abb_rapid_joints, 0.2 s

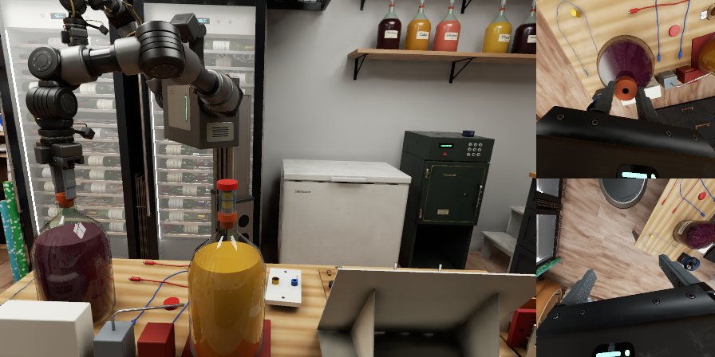R joints 152 3 -118 85 -77 63 163, 449 -77 651, 0 0 -100, 0 100 0, 110. L joints 113 38 -122 85 -74 20 156, 577 364 338, -1 -1 -100, -36 93 0, 36. Torso joints 856. Base. Camera 648 1230 572, -61 -76 -25, -78 62 3
T_ROB_R: MoveAbsJ [152.0,3.3,-117.9,85.4,-76.9,63.2,163.3], vmax, fine, tool0;
T_ROB_R: g_MoveTo 110.0;
T_ROB_L: MoveAbsJ [112.6,37.6,-121.8,84.7,-74.1,19.8,156.2], vmax, fine, tool0;
T_ROB_L: g_MoveTo 36.0;
Set_torso [856.0];
Set_base [0.0,0.0,0.0];

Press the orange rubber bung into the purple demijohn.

T_ROB_R: MoveAbsJ [151.9,2.7,-118.6,84.4,-76.9,63.7,162.6], vmax, fine, tool0;
T_ROB_L: MoveAbsJ [110.9,37.5,-122.1,84.0,-73.1,19.5,155.8], vmax, fine, tool0;
T_ROB_L: g_MoveTo 24.7;
Set_torso [855.2];
